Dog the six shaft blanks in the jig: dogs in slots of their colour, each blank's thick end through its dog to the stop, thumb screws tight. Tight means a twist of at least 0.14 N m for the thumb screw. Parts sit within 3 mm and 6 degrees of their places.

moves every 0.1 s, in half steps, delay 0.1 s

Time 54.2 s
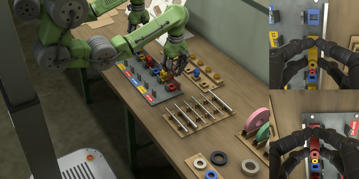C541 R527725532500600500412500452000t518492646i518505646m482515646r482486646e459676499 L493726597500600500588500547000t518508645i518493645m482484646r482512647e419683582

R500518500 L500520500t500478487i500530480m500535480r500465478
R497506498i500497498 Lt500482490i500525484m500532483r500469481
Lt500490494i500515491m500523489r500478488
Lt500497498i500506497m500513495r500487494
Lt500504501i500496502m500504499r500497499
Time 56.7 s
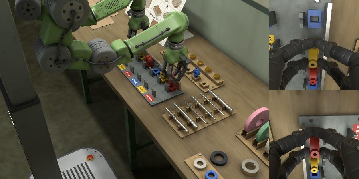C541 R528729533499600500412499452000t518492646i518505646m482515646r482486646e459677499 L493730598500600500588500547001t518509645i518492645m482484647r482512647e419685582

Lt500492496i500512494m500518493r500483492
Lt500482490i500525485m500530484r500470483
Lt500479487i500529480m500535479r500465477
Lt500486492i500519488m500527486r500473485
Lt500494497i500510495m500518493r500482492
Lt500501500i500500501m500508497r500492497
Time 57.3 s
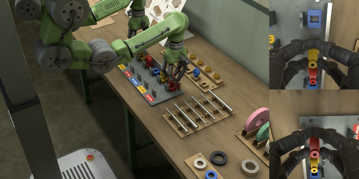C541 R528730533499600500412499452000t518492646i518505646m482515646r482486646e459677499 L493730598500600500588500547000t518506643i518495643m482485646r482511646e419685582

Lt500504502i500496502m500503499r500496499
hold
Lt500501500i500498500m500506497r500494497
Lt500489494i500514492m500520491r500480490
Lt500480489i500527483m500532483r500468481
Lt500480489i500527482m500534481r500466479
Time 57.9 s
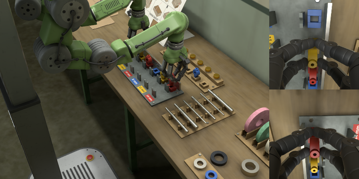C541 R528730533499600500412499452000t518492646i518505646m482515646r482486646e459677499 L493730598500600500588500547000t518506643i518495643m482485646r482511646e419685582

Lt500488494i500518490m500526488r500475487
Lt500496498i500508497m500516494r500484493
Lt500503501i500498501m500506498r500494498
Lt500504501i500496502m500504499r500497499
Lt500503501
Lt500498499i500503499m500509496r500491496
Lt500487495i500518491m500523490r500478489
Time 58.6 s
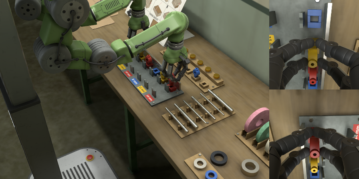C541 R528730533499600500412499452000t518492646i518505646m482515646r482486646e459677499 L493730598500600500588500547002t518509644i518492645m482484647r482512647e419685582

Lt500478488i500529481m500534480r500466479
Lt500482490i500525484m500532482r500468481
Lt500489494i500516491m500523489r500476488
Lt500497498i500507497m500514495r500486494
Lt500504501i500497501m500503499r500496498
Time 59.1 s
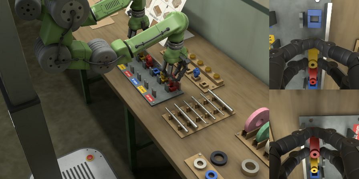C541 R528729533499600500412499452000t518492646i518505646m482515646r482486646e459677499 L493730598500600500588500547000t518506643i518495643m482485646r482511646e419685582

Lt500504501i500496502r500496499
hold
Lt500497500i500503499m500509497r500491497
Lt500487494i500518490m500523490r500477489
Lt500478488i500530481m500534481r500466479
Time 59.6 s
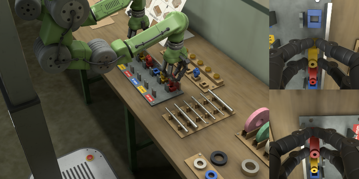C541 R528730533499600500412499452000t518492646i518505646m482515646r482486646e459677499 L493730598500600500588500547000t518506644i518494644m482484646r482512647e419685582

Lt500483490i500524484m500531483r500469481
L498498499t500490495i500515492m500522490r500478489
R499502502 L501502498t500498499i500505498m500512496r500488495
R501506503 L501506498500502500500t500504502i500496502m500503499r500497499
R500508500 L498508499t500504501m500504499
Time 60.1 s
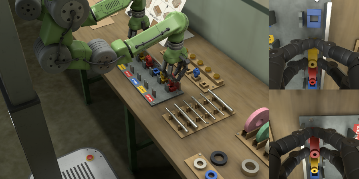C541 R528730533499600500412499452000t518492646i518505646m482515646r482486646e459678499 L493731597500600500588500547000t518507644i518494644m482484647r482512647e419685582

R498508499 L498508499
R498508499 L498506499t500494497i500508496m500513494r500487494
R497506501 L497506501t500484492i500522488m500527487r500474486
Lt500478487i500530480m500535479r500465478
Lt500484491i500523486m500530484r500470483
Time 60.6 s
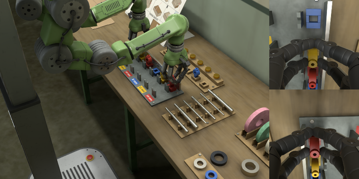C541 R528733533499600500412499452000t518492646i518505646m482515646r482486646e459679499 L493733597500600500588500547000t518506643i518496643m482485646r482511646e419686582

Lt500491496i500514493m500520491r500479490
Lt500498499i500504498m500511496r500489495
Lt500503501i500496502m500503499r500496499
Lt500503501
hold
Lt500496499i500505498m500510497r500489496
Lt500486493i500519489m500524489r500476488
